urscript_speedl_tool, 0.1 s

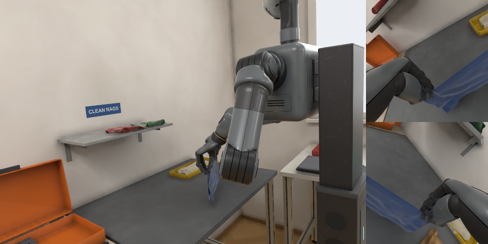R 130 344 1224, 0 100 0, -96 0 28, 0, tips 15 41 123, 24 52 124, 6 53 125, -13 47 121. L 74 343 1014, 0 100 0, 96 0 -28, 0, tips 16 -40 124, 24 -52 125, 6 -51 125, -13 -48 121. Base. Camera 502, -1 13 99, 100 8 0

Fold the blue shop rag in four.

speedl(in_tool([-0.055, 0.038, -0.004, -0.02, 0.04, -0.49]), a=5) # right
rq_move(255) # right
set_thumb([0.000, 0.000, 0.000]) # right
set_index([0.000, 0.000, 0.000]) # right
set_middle([0.000, 0.000, 0.000]) # right
set_ring([0.000, 0.000, 0.000]) # right
speedl(in_tool([0.053, 0.057, 0.008, 0.08, -0.01, -0.40]), a=5) # left
rq_move(255) # left
set_thumb([0.000, 0.000, 0.000]) # left
set_index([0.000, 0.000, 0.000]) # left
set_middle([0.000, 0.000, 0.000]) # left
set_ring([0.000, 0.000, 0.000]) # left
set_base([0.000, 0.000, 0.00])
